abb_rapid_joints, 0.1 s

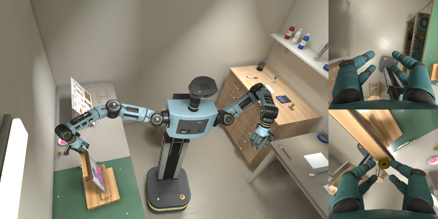R joints 43 109 -55 54 111 -108 66, 180 -690 420, -15 29 -95, -44 -87 -20, 30, tips 19 -23 131, 19 22 131, -19 21 130, -19 -22 130. L joints 32 131 3 119 -46 86 -50, 339 335 612, 31 0 -95, 26 -96 9, 36, tips 19 26 131, 19 -26 131, -19 -26 131, -19 26 131. Torso joints 855. Base. Camera 998 -429 1589, -69 18 -70, 13 98 12
T_ROB_R: MoveAbsJ [43.2,108.7,-55.0,54.3,111.3,-108.2,66.1], vmax, fine, tool0;
T_ROB_R: g_MoveTo 29.7;
T_ROB_R: Set_thumb [19.0,-23.5,130.6];
T_ROB_R: Set_index [18.6,22.4,130.7];
T_ROB_R: Set_middle [-18.6,21.4,130.4];
T_ROB_R: Set_ring [-18.6,-21.6,130.2];
T_ROB_L: MoveAbsJ [32.1,130.8,3.4,119.3,-45.8,86.5,-50.5], vmax, fine, tool0;
T_ROB_L: g_MoveTo 35.6;
T_ROB_L: Set_thumb [18.7,26.1,130.8];
T_ROB_L: Set_index [18.6,-25.7,130.5];
T_ROB_L: Set_middle [-18.6,-25.7,131.5];
T_ROB_L: Set_ring [-18.6,25.6,131.3];
Set_torso [855.1];
Set_base [0.0,0.0,0.0];

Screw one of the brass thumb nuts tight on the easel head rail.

T_ROB_R: MoveAbsJ [43.2,108.6,-55.0,54.2,111.3,-108.1,66.1], vmax, fine, tool0;
T_ROB_R: g_MoveTo 13.7;
T_ROB_R: Set_thumb [18.5,-19.7,129.6];
T_ROB_R: Set_index [18.6,16.1,128.6];
T_ROB_R: Set_middle [-18.6,16.1,128.8];
T_ROB_R: Set_ring [-18.6,-16.3,128.6];
T_ROB_L: g_MoveTo 36.3;
T_ROB_L: Set_thumb [18.7,26.3,130.7];
T_ROB_L: Set_index [18.6,-26.8,130.5];
T_ROB_L: Set_middle [-18.6,-25.6,131.5];
Set_base [0.0,0.1,0.0];
